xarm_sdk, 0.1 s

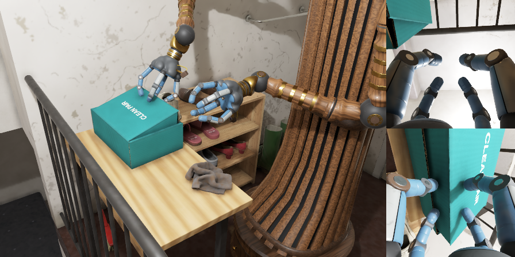R 584 -346 157, 58 6 -81, 64 -64 41, 70, tips 0 -45 178, 45 0 179, 1 45 179, -48 1 180. L 534 -74 214, 99 3 -14, -11 74 -67, 50, tips 0 35 179, 35 0 179, 0 -35 179, -35 0 178. Base. Camera 1120 840 777, -45 -73 -51, -85 52 1
right.set_servo_cartesian([584.3, -345.8, 156.5, 152.9, -24.5, 57.1])
right.set_gripper_position(303)
right.move_thumb(0.0, -44.6, 178.4)
right.move_index(45.3, 0.2, 179.0)
right.move_middle(0.9, 44.7, 178.8)
right.move_ring(-47.8, 0.6, 179.9)
left.set_servo_cartesian([534.3, -74.4, 214.2, -101.5, 47.2, -96.8])
left.set_gripper_position(219)
left.move_thumb(0.0, 35.1, 179.1)
left.move_index(34.7, -0.1, 179.0)
left.move_middle(-0.3, -34.8, 178.7)
left.move_ring(-35.3, -0.1, 178.4)
base.move(0.0, 0.0, 0.0)

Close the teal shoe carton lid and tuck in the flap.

right.set_servo_cartesian([584.8, -346.0, 156.6, 152.8, -24.5, 57.3])
right.set_gripper_position(293)
right.move_thumb(0.0, -44.5, 178.3)
right.move_index(43.8, -0.5, 178.9)
right.move_middle(-1.7, 42.6, 178.7)
right.move_ring(-40.3, 3.7, 177.7)
left.set_servo_cartesian([534.4, -74.4, 214.1, -101.6, 47.2, -96.9])
left.set_gripper_position(218)
left.move_thumb(0.0, 35.3, 178.9)
left.move_index(35.4, 0.2, 178.7)
left.move_middle(-0.1, -35.3, 178.6)
left.move_ring(-35.8, 0.2, 178.6)
base.move(-0.1, 0.0, 0.0)
